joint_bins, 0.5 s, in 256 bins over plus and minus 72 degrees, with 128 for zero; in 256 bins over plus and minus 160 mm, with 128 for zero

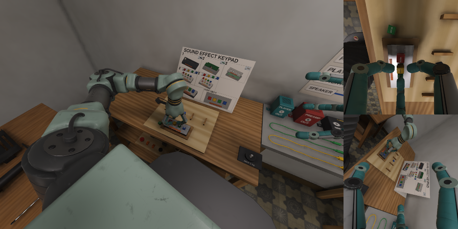R joints 69 46 -39 106 141 -89 61, 479 -107 341, 6 87 -49, 90 16 40, 142, tips 0 -82 147, 71 41 147, -71 41 147. L joints 66 57 -73 123 -142 115 65, 403 269 54, 1 0 -100, 77 64 0, 29, tips 0 23 133, 19 -11 133, -19 -11 133. Torso joints 299. Base. Camera 87 47 570, 51 39 -76, 60 -80 0

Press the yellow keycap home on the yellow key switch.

128 128 128 128 128 128 128 255 128 128 128 128 128 128 128 128 128 127 128 128 127 127 127 128 53 128 128 128 128 128 128 128 128 128 128 128 128 128
